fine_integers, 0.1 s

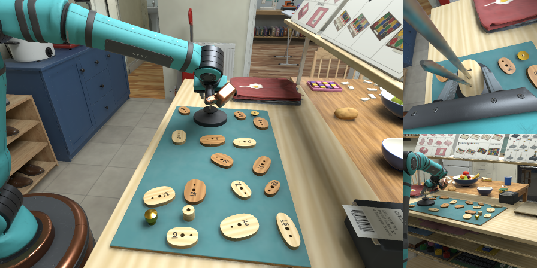R 800 277 109, 10 68 -73, 99 -15 0, 55. Camera 717 -580 461, 5 85 -52, 100 -5 0
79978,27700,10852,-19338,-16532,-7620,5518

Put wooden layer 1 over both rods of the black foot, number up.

79994,27663,7893,-19400,-16596,-7561,4500
